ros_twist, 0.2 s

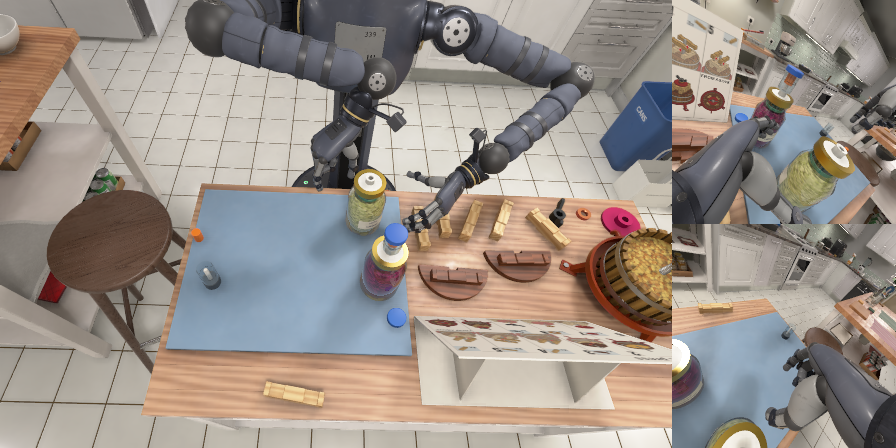R 494 -3 238, 11 11 -99, 59 -81 -3, 40, tips 15 9 124, 15 85 125, 6 44 74, -10 40 66, -21 39 60. L 453 167 156, -2 -91 -41, -100 3 0, 96, tips 15 25 116, 21 -119 116, 4 -119 118, -13 -119 114, -28 -113 96. Base. Camera 999 43 874, -53 -4 -85, -14 99 4

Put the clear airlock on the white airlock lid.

right_twist: {linear: {x: 0.117, y: -0.202, z: -0.003}, angular: {x: 0.37, y: -0.39, z: 0.19}}
right_gripper: {position: 0.036}
right_thumb: {thumb_x: 0.000, thumb_y: 0.011, thumb_z: -0.002}
right_index: {index_x: 0.000, index_y: -0.015, index_z: -0.002}
right_middle: {middle_x: 0.000, middle_y: 0.000, middle_z: 0.008}
right_ring: {ring_x: -0.005, ring_y: 0.000, ring_z: 0.000}
right_little: {little_x: 0.005, little_y: 0.000, little_z: 0.001}
left_twist: {linear: {x: 0.000, y: 0.000, z: 0.000}, angular: {x: 0.00, y: 0.00, z: 0.00}}
left_gripper: {position: 0.096}
left_thumb: {thumb_x: 0.000, thumb_y: 0.000, thumb_z: 0.000}
left_index: {index_x: 0.000, index_y: 0.000, index_z: 0.000}
left_middle: {middle_x: 0.000, middle_y: 0.000, middle_z: 0.000}
left_ring: {ring_x: 0.000, ring_y: 0.000, ring_z: 0.000}
left_little: {little_x: 0.000, little_y: 0.000, little_z: 0.000}
cmd_vel: {linear: {x: 0.000, y: 0.000}, angular: {z: 0.00}}
